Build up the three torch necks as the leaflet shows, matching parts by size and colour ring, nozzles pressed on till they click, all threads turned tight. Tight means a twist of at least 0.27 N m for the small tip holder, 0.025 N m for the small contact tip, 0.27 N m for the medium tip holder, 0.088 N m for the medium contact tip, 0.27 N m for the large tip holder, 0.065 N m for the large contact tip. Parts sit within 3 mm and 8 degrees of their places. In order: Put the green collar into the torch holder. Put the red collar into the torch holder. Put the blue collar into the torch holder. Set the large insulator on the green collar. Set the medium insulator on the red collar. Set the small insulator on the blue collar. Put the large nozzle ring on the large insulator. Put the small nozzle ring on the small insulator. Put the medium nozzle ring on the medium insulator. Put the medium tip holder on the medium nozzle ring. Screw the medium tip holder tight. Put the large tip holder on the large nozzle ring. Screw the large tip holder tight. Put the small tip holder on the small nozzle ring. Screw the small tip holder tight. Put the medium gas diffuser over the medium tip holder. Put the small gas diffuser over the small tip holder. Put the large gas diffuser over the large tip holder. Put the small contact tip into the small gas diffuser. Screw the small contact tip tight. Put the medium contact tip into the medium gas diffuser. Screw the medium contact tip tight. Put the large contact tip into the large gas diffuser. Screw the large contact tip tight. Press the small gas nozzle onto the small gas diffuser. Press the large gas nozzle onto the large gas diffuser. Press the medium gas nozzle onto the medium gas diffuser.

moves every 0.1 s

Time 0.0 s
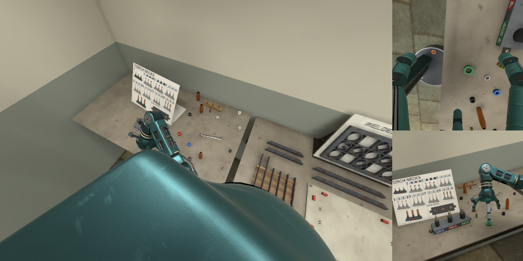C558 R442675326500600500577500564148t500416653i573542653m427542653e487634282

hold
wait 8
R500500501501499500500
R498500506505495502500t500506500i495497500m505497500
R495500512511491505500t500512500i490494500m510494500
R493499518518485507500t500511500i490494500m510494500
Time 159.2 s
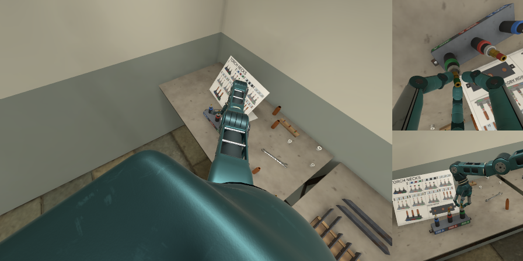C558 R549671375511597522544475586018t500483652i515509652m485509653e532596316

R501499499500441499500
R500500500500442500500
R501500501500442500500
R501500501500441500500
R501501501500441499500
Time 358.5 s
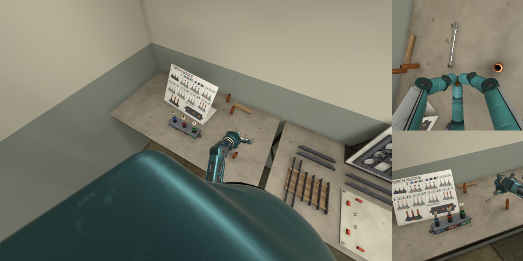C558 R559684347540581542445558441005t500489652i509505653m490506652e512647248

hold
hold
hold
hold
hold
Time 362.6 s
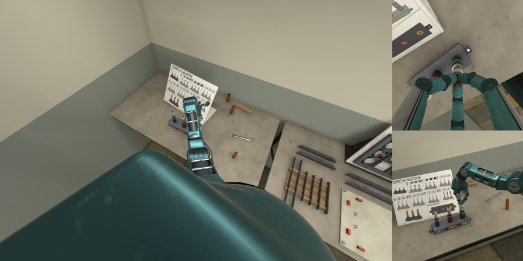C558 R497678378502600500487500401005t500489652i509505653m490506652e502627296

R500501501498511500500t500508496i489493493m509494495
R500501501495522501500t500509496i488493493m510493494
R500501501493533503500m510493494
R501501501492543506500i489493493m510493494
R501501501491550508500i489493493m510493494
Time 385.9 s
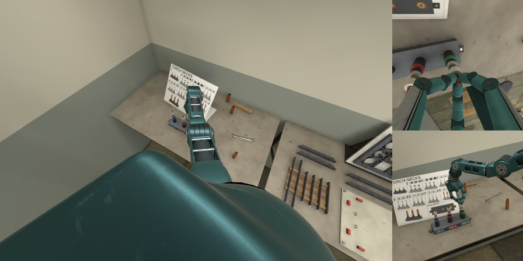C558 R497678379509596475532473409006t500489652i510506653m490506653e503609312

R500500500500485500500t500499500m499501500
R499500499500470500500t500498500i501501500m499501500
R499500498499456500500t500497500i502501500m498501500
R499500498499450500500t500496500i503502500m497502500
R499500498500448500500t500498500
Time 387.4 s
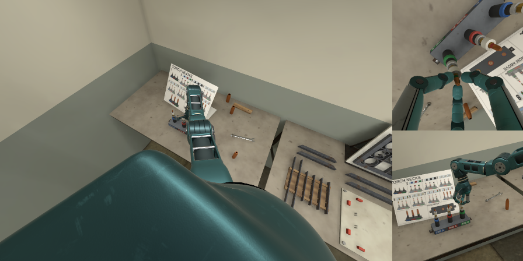C558 R497678378504596528512472595016t500483652i514508652m486508653e503607314

R501500500500450500500t500505500i496498500m505497499
R501500500500455499500
R500500500500470499500t500505500i496498500m504498500
R500500500500487500500t500499500i496498500m504498500
R499500500500503500500t500502499i498499499m502499499
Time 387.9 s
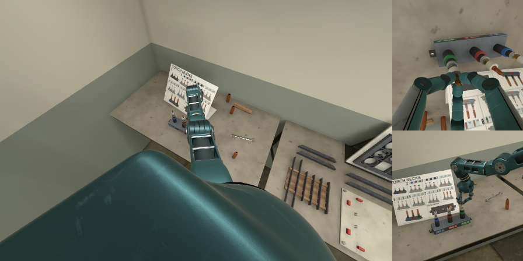C558 R497678378488596526460472587008t500487653i511506653m490506653e503607314

R499500500500516500500t500505497i494497496m506497496
R498500500500532500500t500509496i491495494m509495494
R498500500500545500500t500510495i490494493m511494493
R498499500500551500500t500509496i490494495
R498499501500552501500
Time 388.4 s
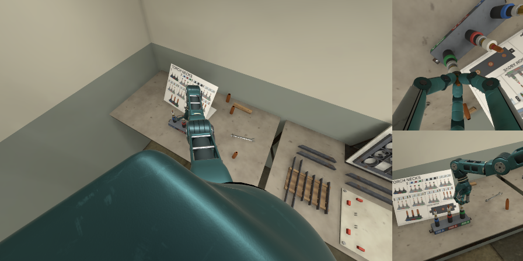C558 R497678378509596527528472592006t500488652i509505652m491505652e502607314

R498499501500553501500
R498499502500553501500
R498499502501552501500
R499499502501552500500
R499500502500552500500
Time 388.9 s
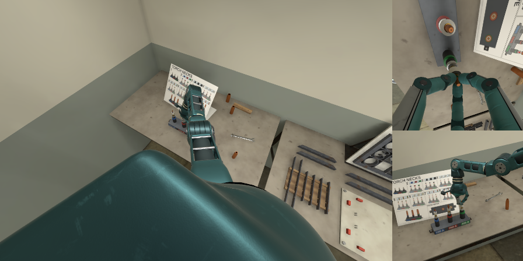C558 R496678378526596511589472536006t500488652i509505652m491505652e503607313

R500500502500552501500
R500499502501552501500
R500499502501553500500
R501500502500553500500
R501500502500552500500
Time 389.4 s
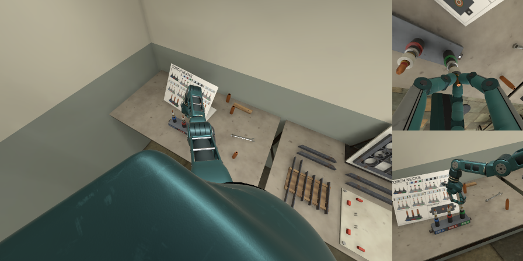C558 R497678378521596482573473438005t500489652i509505652m490506652e503608313

R501500502501550500500
R501500501501545500500
R501500500500528500500
hold
R499500500500501499500
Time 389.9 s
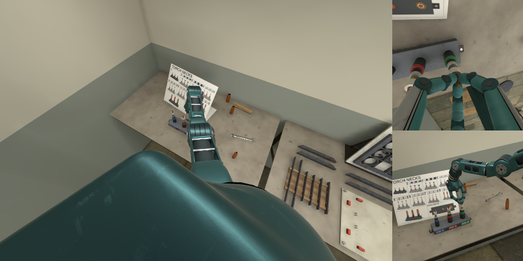C558 R497678379509596474532473409005t500490652i509505652m490506652e503609312

hold
Rt500506497i490495494m512492493
Rt500504498i492496495m509494495
Rt500501499i497499498m503498498
R500500499500498500500t500499500i501500500m499500500
R500500499500494500500t500499500m499501500
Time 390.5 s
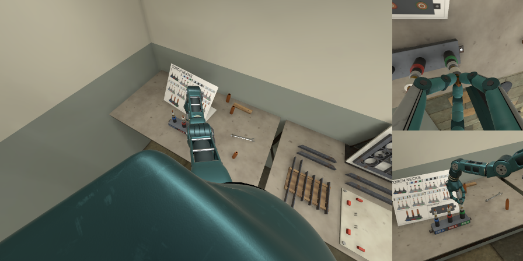C558 R497678379510596475534473410008t500489652i511506653m489507653e503609312

R499500499500486500500t500498500i501501500m498501500
R499500499500468500500t500498500i502501500m498501500
R499500498499452500500t500497500i503502500m497502500
R499500498500444500500i502501500m498501500
R499500498500443500500i502501500
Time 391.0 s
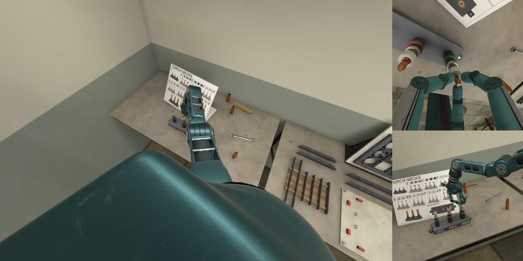C558 R497678378524596486582472449014t500485652i513508653m486508653e503609312

R500500498500443500500t500499500
R500499498500442500500t500499501
R501499498500442500500t500498501
R501500498499443500500
R501500499499443500500
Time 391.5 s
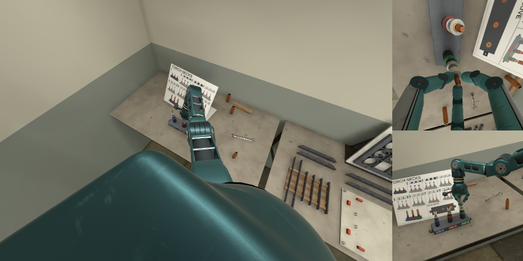C558 R497679378524596515583472548016t500483653i514508653m486508653e503608313

R501499499500443500500
R502500499500443499500
R502500499500442499500
R501499499499442499500
R501500499499443499500
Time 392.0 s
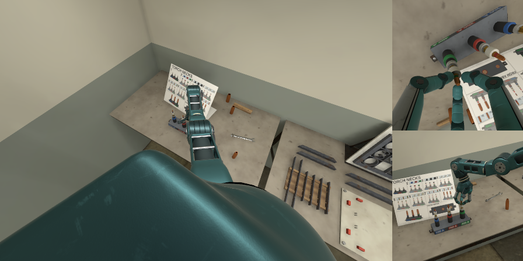C558 R497678378496596528486472595017t500483653i514508653m486508653e503607314

R501500500500443500500
R501500501500443500500
R501500501500442499500
R501499502500442499500
R500500502500442499500
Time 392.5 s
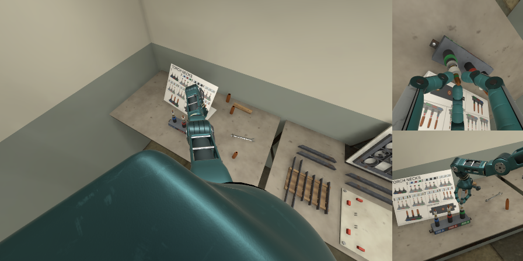C558 R497678378474596510410472532017t500483653i514508653m486508653e502607314

R500500502500443499500
R500500501500448500500
R499500501501453499500
R499500501502460496500
R498500500503466494500
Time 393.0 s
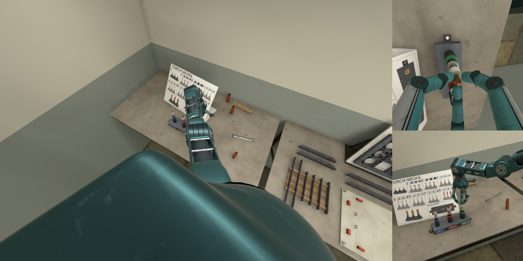C558 R497678379479597488417476450017t500483653i514508653m486508653e502609312

R498500500505468494500
R498500499507468494500
R498500498509462494500
R499500498510457494500
R500500498510461495500
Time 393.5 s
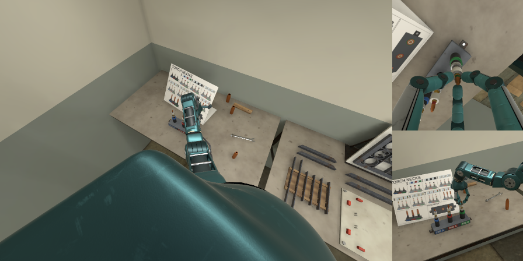C558 R497678378498600495468495405017t500483653i514508653m486508653e501623300

R501500499508470497500
R501500500504483499500
hold
R500501500
hold
